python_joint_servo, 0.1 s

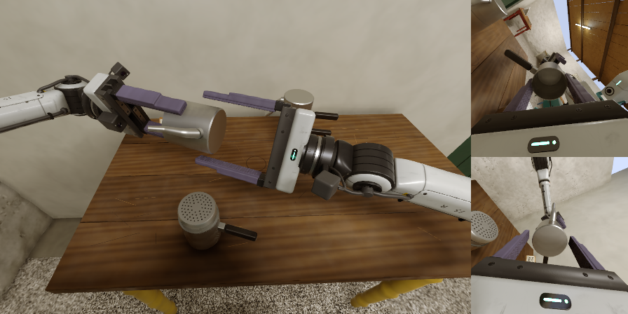R joints 57 51 -71 127 -122 5 131, 432 49 239, 34 94 1, 46 -17 87, 106. L joints 87 48 -100 77 2 81 -29, 448 91 240, -34 -94 -1, -26 9 96, 81. Torso joints 319. Base. Camera 150 0 468, 69 0 -73, 0 -100 0
right.servo_j([1.001, 0.893, -1.246, 2.211, -2.125, 0.093, 2.283])
right.gripper.move(0.106)
left.servo_j([1.518, 0.842, -1.750, 1.352, 0.041, 1.410, -0.505])
left.gripper.move(0.081)
torso.move(0.319)
base.move(0.000, 0.000, 0.000)

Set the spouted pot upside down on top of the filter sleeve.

right.servo_j([0.999, 0.892, -1.243, 2.211, -2.127, 0.095, 2.284])
right.gripper.move(0.066)
left.servo_j([1.517, 0.842, -1.749, 1.353, 0.042, 1.410, -0.506])
left.gripper.move(0.071)
